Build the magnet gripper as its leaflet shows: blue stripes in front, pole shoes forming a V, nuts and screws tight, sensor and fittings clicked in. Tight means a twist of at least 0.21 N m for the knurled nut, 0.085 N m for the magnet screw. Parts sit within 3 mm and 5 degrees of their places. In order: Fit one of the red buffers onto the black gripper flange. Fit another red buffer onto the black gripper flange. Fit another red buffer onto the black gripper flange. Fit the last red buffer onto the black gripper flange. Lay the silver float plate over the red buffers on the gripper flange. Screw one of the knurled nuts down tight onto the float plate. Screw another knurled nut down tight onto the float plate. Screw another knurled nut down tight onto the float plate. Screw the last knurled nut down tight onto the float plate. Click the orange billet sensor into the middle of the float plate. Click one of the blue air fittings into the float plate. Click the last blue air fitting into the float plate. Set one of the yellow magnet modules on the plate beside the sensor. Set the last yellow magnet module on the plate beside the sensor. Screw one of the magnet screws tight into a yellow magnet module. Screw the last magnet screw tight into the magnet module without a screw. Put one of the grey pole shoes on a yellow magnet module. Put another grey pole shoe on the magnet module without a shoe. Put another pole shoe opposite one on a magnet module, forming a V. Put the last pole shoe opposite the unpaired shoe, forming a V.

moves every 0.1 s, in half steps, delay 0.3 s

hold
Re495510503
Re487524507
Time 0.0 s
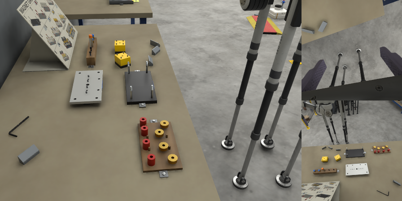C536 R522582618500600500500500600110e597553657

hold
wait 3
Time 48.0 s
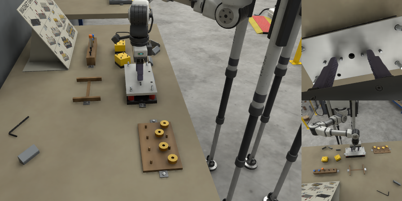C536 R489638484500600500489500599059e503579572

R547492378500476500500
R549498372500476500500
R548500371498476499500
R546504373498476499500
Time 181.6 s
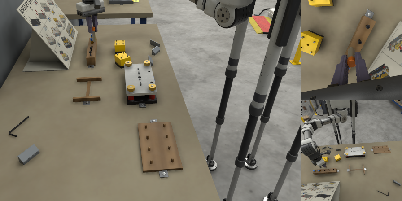C536 R438622548500600500427500432015e517578589

R584500393e486500486
R584500393
R585500394
R585500394
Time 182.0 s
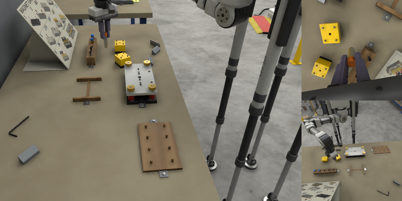C536 R454621527500600501427500432015e518576590

R585502394
R584506396
R575512407
R564520421e465502451
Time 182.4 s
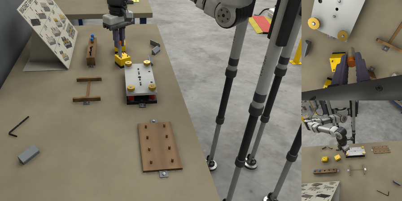C536 R471621506499600501427500432015e513574584

R543526447
R523528472
R508518491
hold
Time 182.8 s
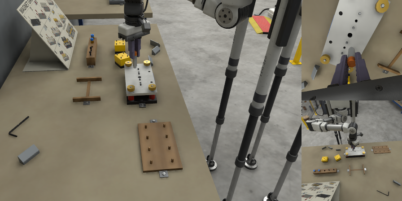C536 R485622489499600501427500432015e506572574

hold
hold
hold
R500512500
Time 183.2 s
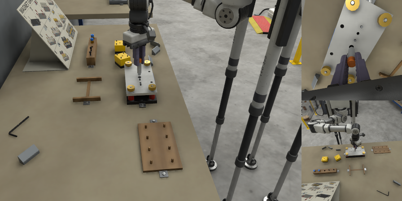C536 R489627484500600500427500432015e504574572

R502522501
R502528501
R500522500
R500514500
hold
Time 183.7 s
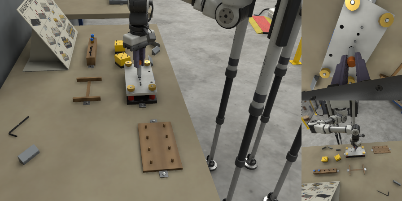C536 R489630484500600500427500432015e504575572

hold
R500510500
R500514500
R500520500
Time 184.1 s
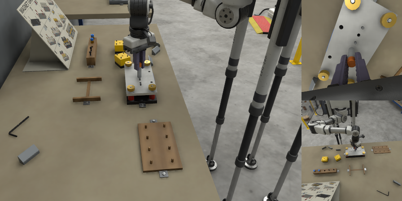C536 R489631484499600500427500432015e504576572

R500524500
hold
hold
hold
R500512500
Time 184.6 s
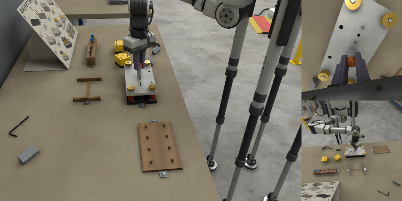C536 R489632484499600500427500432015e504576572

R500504500
R500500500
R500496500
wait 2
R500496500500500500511
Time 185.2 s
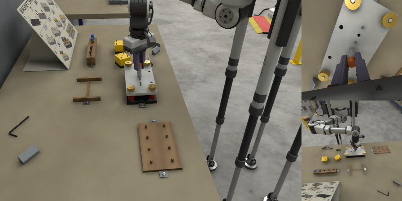C536 R489632484500600500427500432015e504576572

hold
hold
hold
hold
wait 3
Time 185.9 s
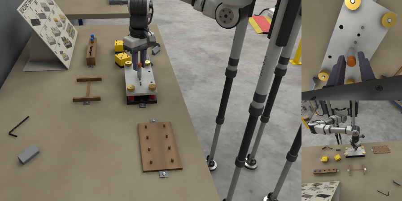C536 R489631484500600500427500432026e504576572

R500480500
R499460502500500500496
R490452512
R479462529
R458476559e525506539
R438486586
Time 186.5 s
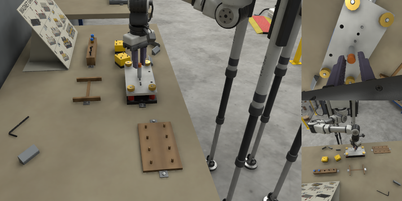C536 R489629484500600500427500432026e504574572

R423494608
R417498615
R414502619
R414502619
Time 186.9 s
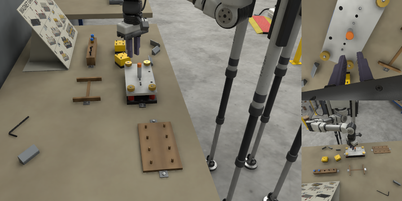C536 R481622494500600500427500432022e509574579

R414500619
R414500619
R413500620e511514514
R414502619
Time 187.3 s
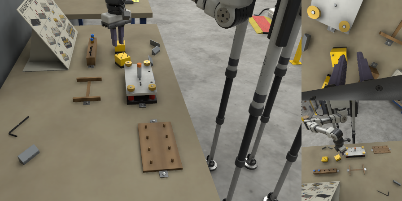C536 R467622515500600500427500432022e518576590

R414504619
R416510617
R423518605
R435530587
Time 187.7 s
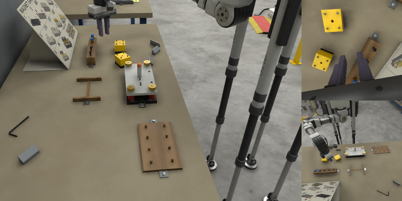C536 R448622542501600500427500431022e521578593

R459536554
R477534528
R491522505
R496508499
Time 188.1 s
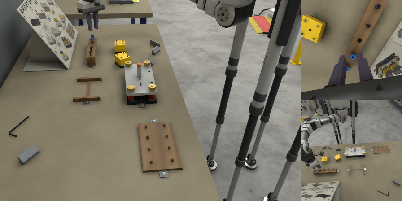C536 R433625564501600499427500432022e518580591

hold
hold
R500500500
hold
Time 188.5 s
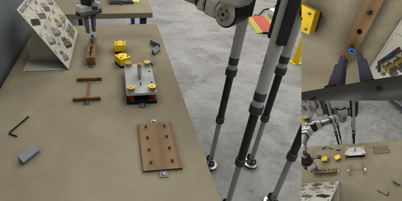C536 R431630567500600500427500432022e517582590

hold
R500516500500500500506
R500532500
R500546500
R500548500
R501544498
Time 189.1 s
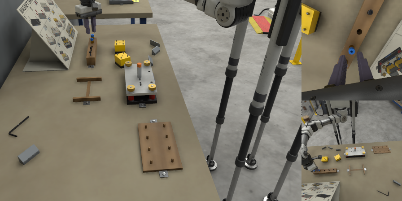C536 R431632567500600500427500432022e517582590

R500536500
R500522500
hold
hold
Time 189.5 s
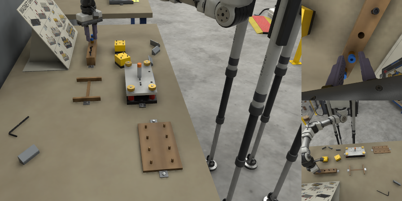C536 R431641567500600500427500431028e517587591

hold
hold
R500500500500500500472
hold
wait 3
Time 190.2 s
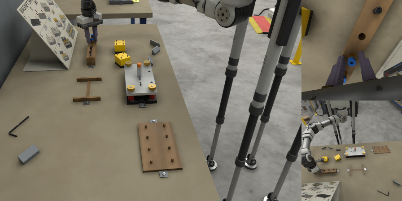C536 R431643567500600500427500432028e517588591

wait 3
R500478500
R501454498
R508432491
R518428478
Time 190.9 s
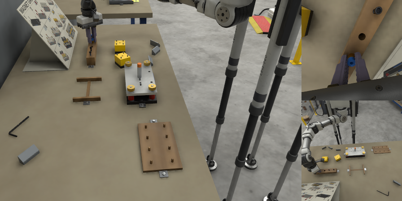C536 R431643567500600500427500432014e517588591

R531430458
R546440440
R564452418e517482511
R575464404e515486510
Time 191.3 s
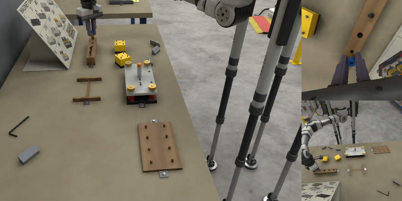C536 R432631565500600500427500432014e518582591

R584476393e511490506
R586482390e502492501
R586490387e495496496
R586496387e487490487
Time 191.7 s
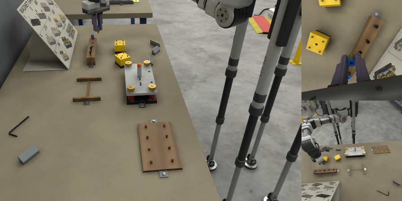C536 R442622553499600501427500432014e521578593

R587500385e481490479
R587500385
R587502385
R588502388
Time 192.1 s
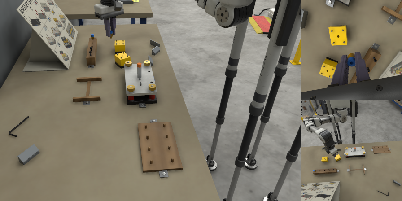C536 R460618528499600501427500432014e521576592

R587500385
R587500385
R585506389e450486429
R581514396
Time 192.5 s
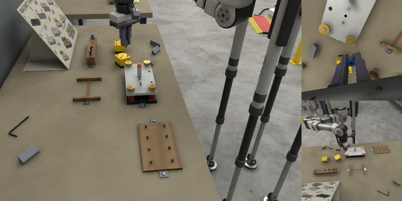C536 R475618508499600501427500432014e515572586

R566526415
R546538440
R524554468
R509562486
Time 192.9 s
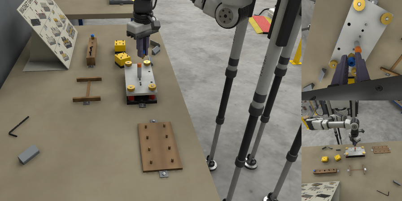C536 R494620483499600501427500432014e505569572

R501556498
R500540500
R500522500
R500508500
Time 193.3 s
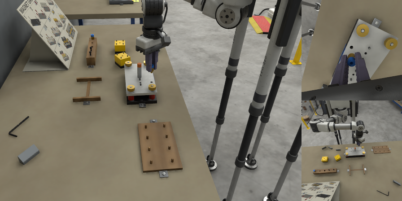C536 R500629475500600501427500432014e501571565

hold
hold
hold
R500512500
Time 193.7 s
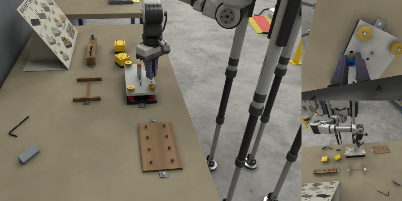C536 R500635475500600500427500432014e500573565

R500522500
R503526500e496520499
R502522501
R500514500
hold
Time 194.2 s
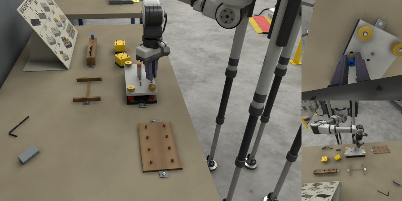C536 R500637475500600500427500432014e500574565

hold
R500508500
R500514500
R500518500
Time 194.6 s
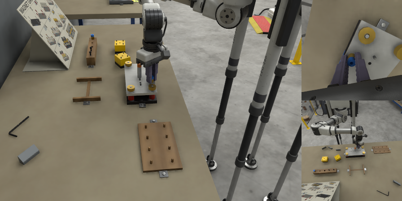C536 R501640475500600500427500431014e500576565

R500522500
R499524502
hold
hold
hold
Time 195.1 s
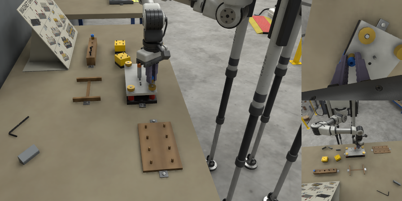C536 R501640475499600500427499432015e500576565

R500510500
R500504500
R500500500
R499496502
hold
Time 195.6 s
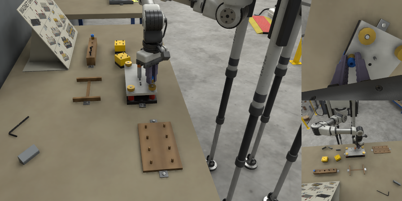C536 R501641475499600500427499431014e500577565

hold
R500496500500500500511
hold
hold
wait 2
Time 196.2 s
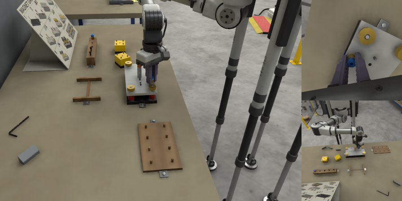C536 R501641475500600500427500431014e500577565

hold
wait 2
R500478500
R500456500
R500436500
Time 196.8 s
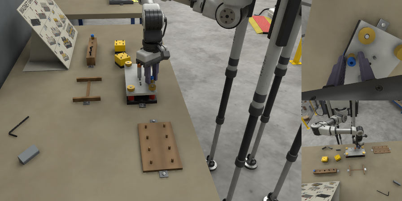C536 R501640475500600500427500431025e500576565

R497432503500500500503
R491440514500498500500
R479454529500496500500
R458470559501490498500e527506550
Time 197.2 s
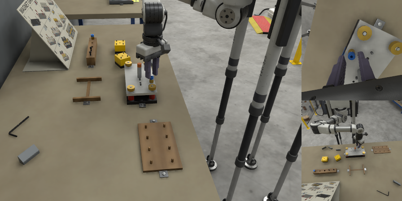C536 R501633475500600500427500431025e500573565

R438480586501484498500e537520569
R424490606500476500500
R421496614500472500500
R420500615500470500500
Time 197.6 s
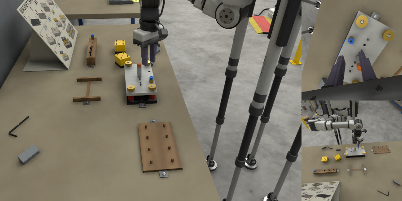C536 R496623481500600500430500429028e504569570

R419502617502470501500
R417502618502468501500
R417500618502468501500e542492537
R417500615500468500500e537488530
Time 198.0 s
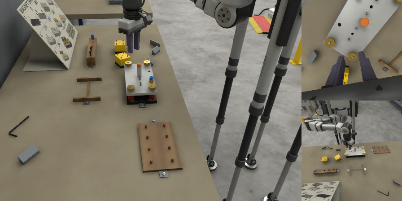C536 R483621500501600500441500419028e514575586

R417500615502470501500
R417500615502470501500
R417500615502470501500
R417502615499468502500
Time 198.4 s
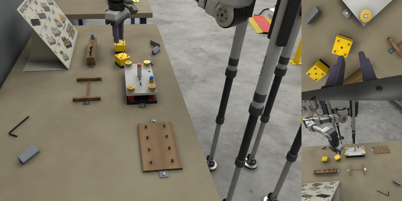C536 R465621527501600500462500407028e523576594

R417504615500468503500
R417510615502468501500
R419518610502470501500
R432534594502478501500
